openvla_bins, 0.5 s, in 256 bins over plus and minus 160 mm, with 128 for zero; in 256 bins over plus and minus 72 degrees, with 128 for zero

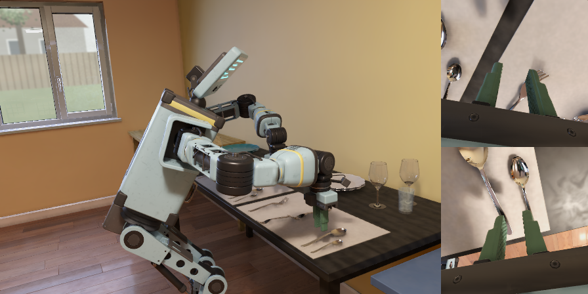R 318 248 1117, 8 97 21, 36 17 -92, 22. L 254 154 1554, 6 98 21, 68 11 -72, 32. Base. Camera 566, -7 -98 -21

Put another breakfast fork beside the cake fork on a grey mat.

128 128 128 128 128 128 52 128 128 128 128 128 128 74 195 110 102
